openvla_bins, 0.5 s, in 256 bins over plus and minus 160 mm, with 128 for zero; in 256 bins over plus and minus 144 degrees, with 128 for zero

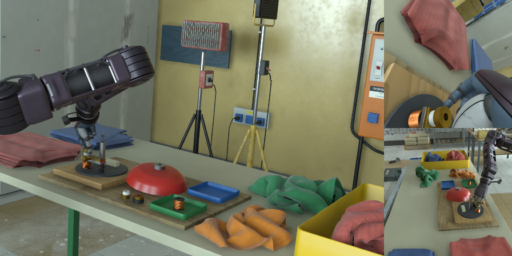R -324 63 1580, 16 93 32, -51 -20 84, 19, tips 13 17 104, 13 61 106, 5 37 62, -8 33 55, -18 33 50. Base. Camera 505, 7 -98 -20

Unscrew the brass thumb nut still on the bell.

128 128 130 124 178 138 60 128 128 128 128 128 128 128 128 128 128 128 128 128 128 128 128 128 128
